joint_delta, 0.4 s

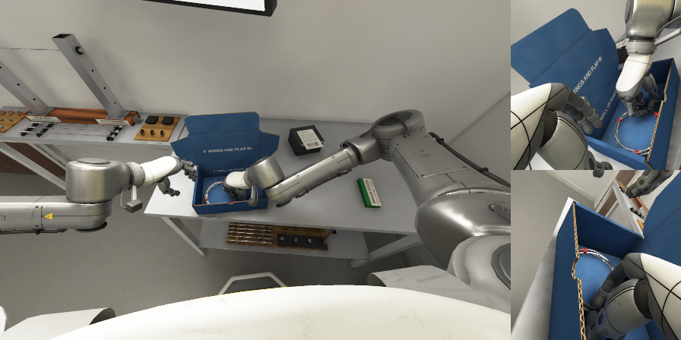R joints 66 40 -102 122 19 -46 65, 466 29 786, 0 0 -100, 51 86 0, 0, tips 18 40 122, 19 62 123, 7 47 80, -11 44 71. L joints 60 84 -97 144 7 -34 75, 454 183 917, 10 -14 -99, -73 66 -17, 48, tips 13 -18 134, 25 -83 135, 7 -83 135, -11 -84 132. Torso joints 708. Base. Head -6 53. Camera 128 -6 1399, 60 -7 -80, -11 -99 0

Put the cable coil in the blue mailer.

R503502500492507508495500t502524490i504479488m500500495r500500495 L500500500500501500500499t500500500i500501500m500500500r500500500 B500500500
